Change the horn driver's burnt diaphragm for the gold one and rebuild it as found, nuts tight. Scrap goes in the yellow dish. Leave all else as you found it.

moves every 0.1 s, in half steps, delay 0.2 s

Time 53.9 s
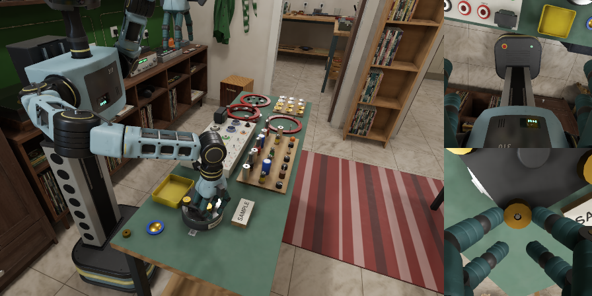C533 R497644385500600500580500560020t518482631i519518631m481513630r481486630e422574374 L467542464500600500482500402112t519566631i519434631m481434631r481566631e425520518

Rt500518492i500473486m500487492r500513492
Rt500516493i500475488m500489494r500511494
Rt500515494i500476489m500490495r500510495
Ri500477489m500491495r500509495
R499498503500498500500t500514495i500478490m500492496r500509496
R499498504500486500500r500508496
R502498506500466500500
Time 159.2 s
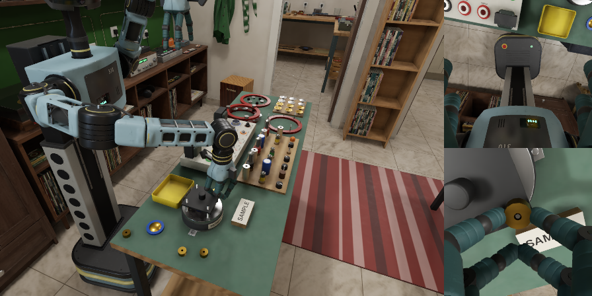C533 R504644402500600500567500575018t519483630i519517631m481505627r481495627e430575384 L467542464500600500482500402112t519566631i519434631m481434631r481566631e425520519

R505498526500354500500t500514494i500477490m500490495r500510495
R499498528498346501500t500513495i500479491m500492496r500508496e510498518
R495498527498344501500t500512496i500480492m500493497r500507497e507498513
R488498527498342501500i500481492
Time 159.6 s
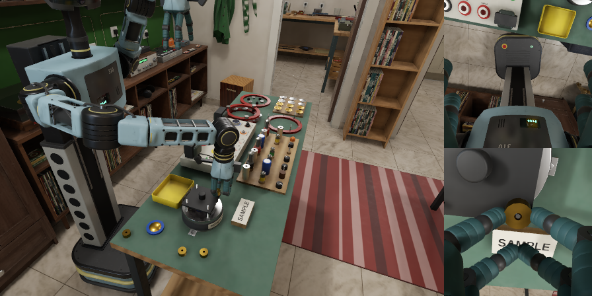C533 R505644405500600500501500600018t519483630i519517631m481506627r481494627e431576386 L467542464500600500482500402112t519566631i519434631m481434631r481566631e424520519

R483498523500342500500m500494497r500506497
R479498520500342500500t500511496i500482493
R476498515500342500500i500483494m500495498r500505498
R474498509500342500500i500484494m500496498r500504498
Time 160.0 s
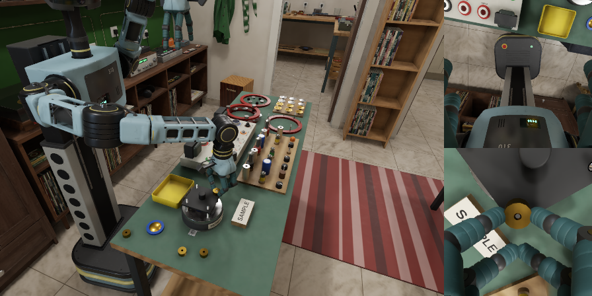C533 R503644409500600500423500563018t519483631i519517631m481506627r481494627e431576385 L467542464500600500482500402112t519566631i519434631m481434631r481566631e424520519

R472498504500342500500t500510496
R472498499498344501500t500505498i500492497m500498499r500502499
R474498492498344501500t500500501i500499500m500499500r500501500
R483498495500396500500t500498500i500502500m500502500r500498500
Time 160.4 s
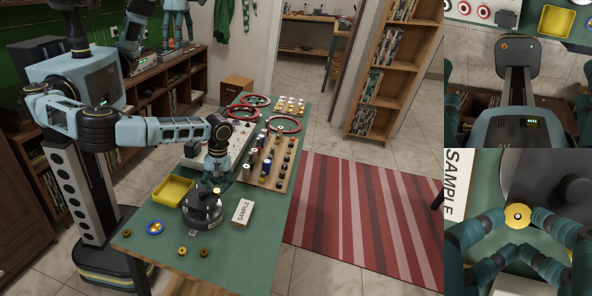C533 R499643410500600500402500480019t519482631i519517631m481506627r481494627e429576381 L467542464500600500482500402112t519566631i519434631m481434631r481566631e425520519

R496498501501490502500t500496500i500504500m500504500r500496500
R509498507500580500500t500495499i500505499m500510501r500490501e512498517
R518498509500634500500t500495500i500505500m500512503r500489503e517492526
R524498507500652500500t500499500i500502500m500511503r500489503
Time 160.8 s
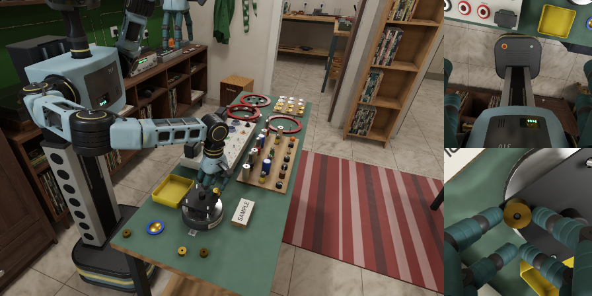C533 R498643409500600500411500455027t519478631i519521631m481511628r481489628e428576380 L467542464500600500482500402112t519566631i519434631m481434631r481566631e425520519

R524498502500656500500
R522498496500658500500m500505501r500495501
R519498489499658498500
R516498484499658498500
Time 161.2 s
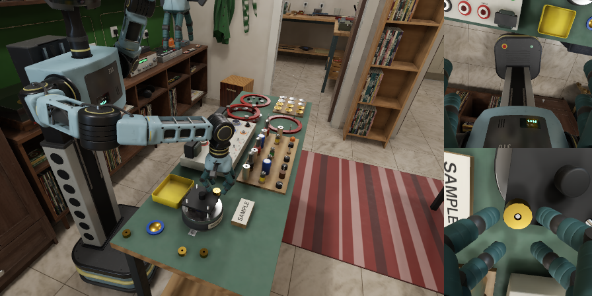C533 R502643410499600500408499539030t519477631i519523631m481521631r481479631e431576385 L467542464500600500482500402112t519566631i519434631m481434631r481566631e425520519

R512498481499656498500
R508498480500656500500
R503500478500658500500
R496500478500658500500t500504500i500495500m500496500r500504500
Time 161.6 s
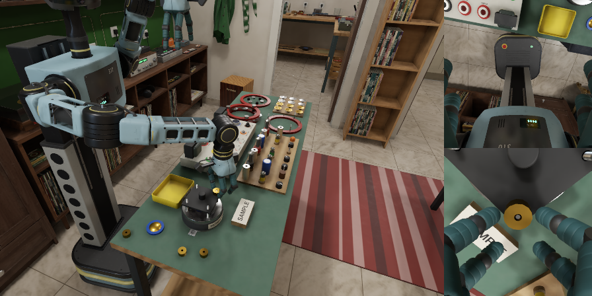C533 R505643407500600500472500596030t519477631i519523631m481523631r481478631e432576386 L467542464500600500482500402112t519566631i519434631m481434631r481566631e425520519

R492498477500658500500
R490498482500630500500t500504500i500495500m500496500r500505500
R490498489500584500500t500504500i500495500m500496500r500504500
Rt500505499i500492498m500493498r500508498
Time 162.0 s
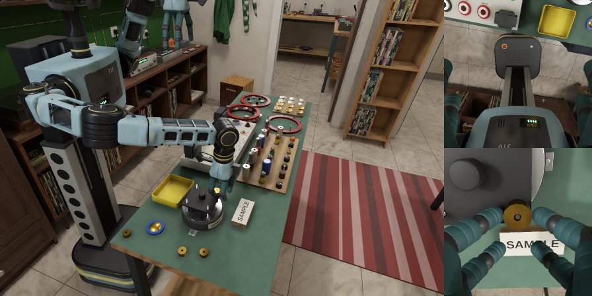C533 R504644403500600500555500584022t519481631i519519631m481519631r481481631e431575384 L467542464500600500482500402112t519566631i519434631m481434631r481566631e425520519

Rt500516493i500474487m500475488r500524488
R499498503t500525486i500460474m500464477r500536476
Rt500523488i500463478m500473483r500527483
Rt500519491i500468482m500482489r500518489
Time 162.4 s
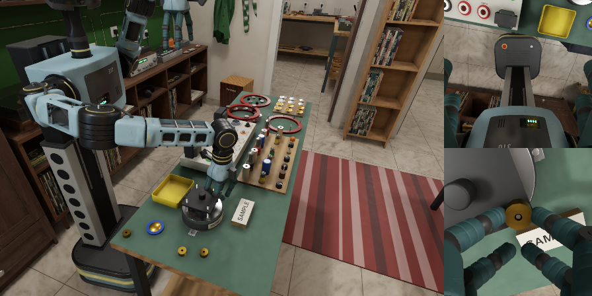C533 R504644402500600501568500573017t519484630i519517630m481505626r481495626e430575384 L467542464500600500482500402112t519566631i519434631m481434631r481566631e425520519

R499496503500492500500t499518492i500470484m500484491r500516491
R503496509500450500500t499517492m500485491r500515491
R506496517500402500500i500471485m500485492
R506496523500364500500t500517493r500515492e509498520
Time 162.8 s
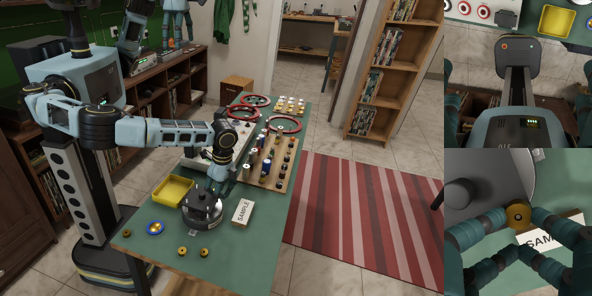C533 R504644402500600501564500577017t519484630i519517630m481505626r481495626e430575384 L467542464500600500482500402112t519566631i519434631m481434631r481566631e425520519

R502496525500350500500e513500519
R497496527500344500500
R490496527500342500500t500517493m500486492
R486496526500342500500t500516493i500472486r500514492
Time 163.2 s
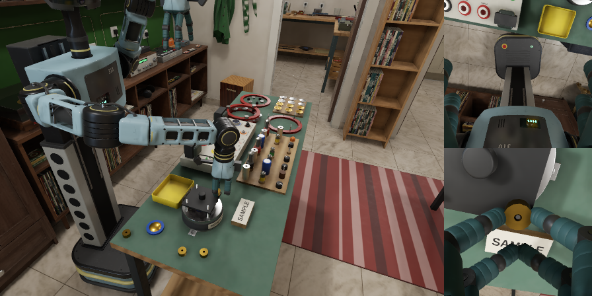C533 R505644406499600500490499599017t519483630i519517630m481506626r481495626e432575386 L467542464500600500482500402112t519566631i519434631m481434631r481566631e424520519

R482496521500342500500i500473486m500487492r500513492
R477496519500342500500m500487493
R475496513500342500500
R473496507500344500500
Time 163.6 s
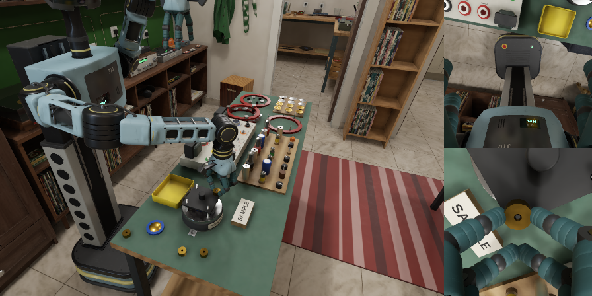C533 R503644409500600500416500554017t519483630i519517630m481506626r481495626e431576385 L467542464500600500482500402112t519566631i519434631m481434631r481566631e424520519

R473496503500344500500t500512496i500480491m500490495r500510495
R471496497500342500500t500504499i500493498m500497499r500503499
R476496493500358500500t500499500i500501500m500501500r500499500
R489496498500440500500t500497500i500503500m500503500r500497500
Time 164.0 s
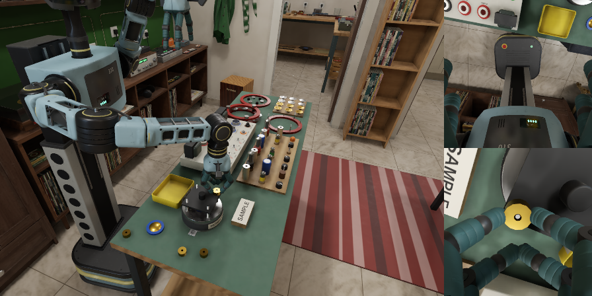C533 R499644410500600500405500469018t519483630i519517631m481506627r481494627e428576381 L467542464500600500482500402112t519566631i519434631m481434631r481566631e424520519

R504498505500538500500t500497500i500504500m500504500r500496500e508494512
R514498510500614500500
R522498509498646501500
R522498503498656501500m500507502r500492502
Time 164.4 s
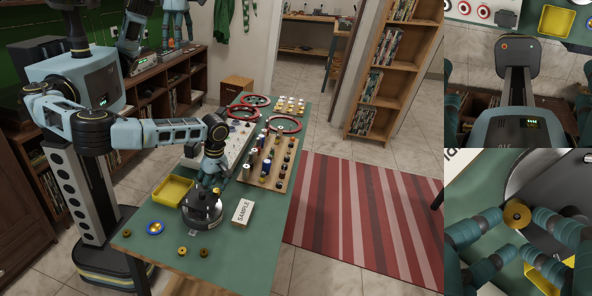C533 R498643410500600500407500464026t519479630i519521631m481510627r481491627e428576381 L467542464500600500482500402112t519566631i519434631m481434631r481566631e425520519

R523498498499658498500t500499500i500501500m500510503r500490503
R520498491499658498500i500501500m500510503r500490503
R519498487499658498500i500501500m500507502r500493502
R515498482500656500500t499499500i500501500r500495501
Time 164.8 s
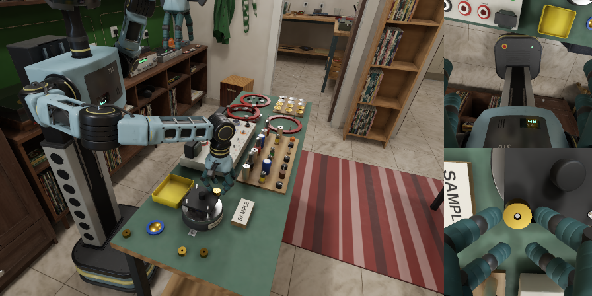C533 R502643409500600500413500549028t519478630i519522631m481518629r481482629e431576385 L467542464500600500482500402112t519566631i519434631m481434631r481566631e425520519

R510500481500656500500t499499501m500503501r500497501
R505500479500656500500
R498500477500658500500t500504501i500495501m500497501r500503501
R494498477499658498500t500505500i500495500e495488493
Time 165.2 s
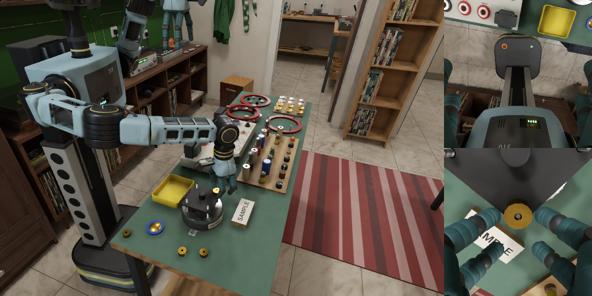C533 R505643406500600500482500598030t518477631i519523631m481522631r481478631e432576386 L467542464500600500482500402112t519566631i519434631m481434631r481566631e424520519

R488496479499650498500t500506500i500495500m500495500r500505500e493488487
R491496486500608500500t500502500i500498500m500498500r500503500e496490495
R492496494500560500500t500510496i500484494m500486494r500514494
R496498499t500519491i500471486m500473487r500526487
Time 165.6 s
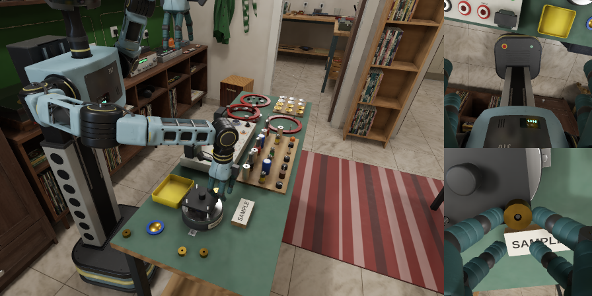C533 R504643402500600500561500579023t518481632i519520632m481518631r481482631e430574384 L467542464500600500482500402112t519566631i519434631m481434631r481566631e424520519

Rt500521489i500467482m500471484r500528484
Rt500518491i500470484m500484491r500516491
R499496503500500500500t500518493i500471486m500486493r500514493
Ri500472487m500487494r500513494
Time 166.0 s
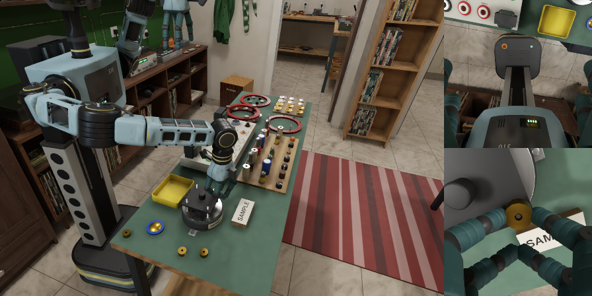C533 R504644402500600500568500573018t518484630i519517631m481505626r481494626e430574384 L467542464500600500482500402112t519566631i519434631m481434631r481566631e425520519

hold
Rt501517493i500474488m500488494r500512494
Rt501516494i500476489m500490495r500510495
R499498503500492500500t500513495i500479491m500493496r500507496
R501496510500450500500i500480492m500494497r500506497
R504496518500402500500t500512496i500481493m500495498r500505498
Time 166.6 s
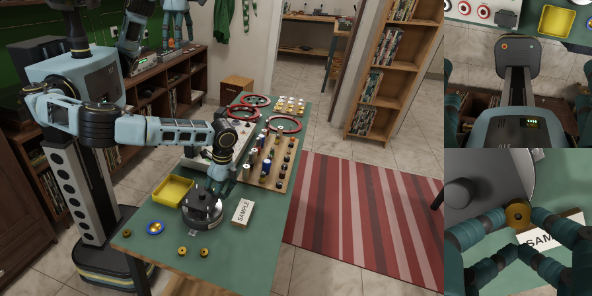C533 R504643402500600500568500573018t519483630i519517631m481505627r481494627e430574384 L467542464500600500482500402112t519566631i519434631m481434631r481566631e425520519

R506498523500364500500
R503498527498350501500t500511496i500481493m500496498r500505498
R497498529498344501500i500482493r500504498
R490496527500344500500i500483493m500497498
